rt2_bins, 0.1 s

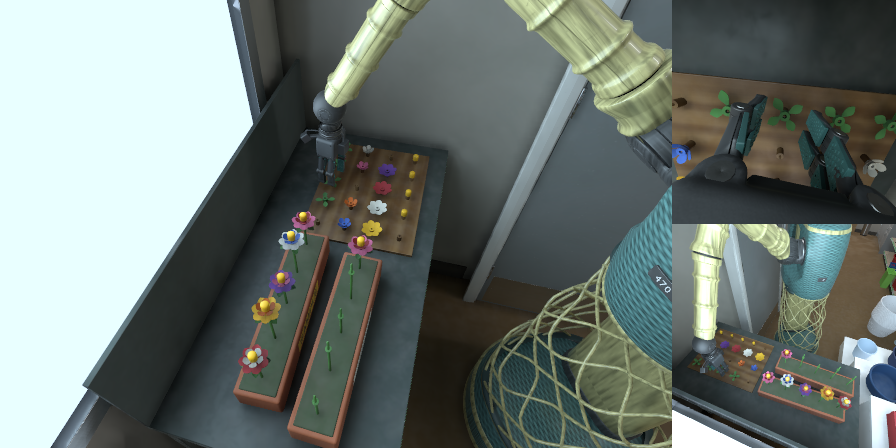R 636 -651 67, 1 -1 -100, -63 -78 0, 54. Base. Camera 808 222 912, -13 -62 -78, -97 22 -2

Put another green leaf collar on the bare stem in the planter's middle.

0 128 128 123 128 128 128 132 128 128 128
